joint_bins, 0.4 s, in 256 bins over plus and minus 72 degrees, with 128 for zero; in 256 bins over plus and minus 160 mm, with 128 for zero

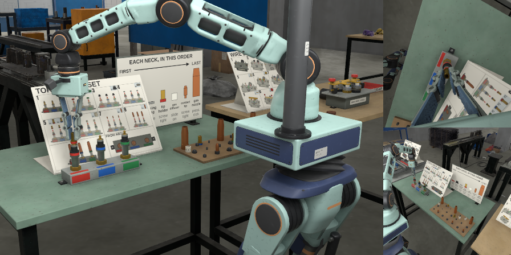R joints -51 60 -22 55 20 68 83, 528 432 156, 0 0 -100, 78 63 0, 13. Torso joints 430. Base. Camera -822 1045 586, 75 -60 -28, -62 -78 0

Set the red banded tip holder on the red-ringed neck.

122 130 114 129 141 130 200 1 128 128 128 128
